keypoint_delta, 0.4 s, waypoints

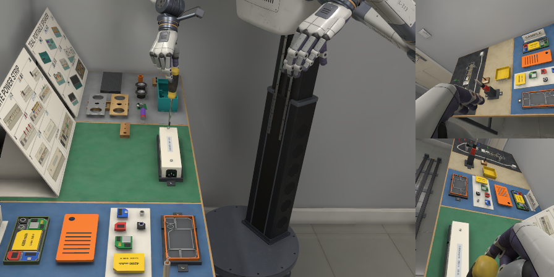R -48 610 1454, 24 97 -7, -30 0 -95, 15, tips 15 26 124, 15 67 125, 6 45 63, -10 43 56, -22 41 51. L 254 380 1037, 0 100 0, 78 0 62, 96, tips 15 12 123, 21 -106 124, 4 -106 125, -13 -107 122, -28 -104 102. Base. Camera 846, 5 49 87, 100 -10 0

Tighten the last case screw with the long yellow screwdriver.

R497499481488499517519499543t503526491i504476491m500500501r500499501l501500501 L500501499 B500500500
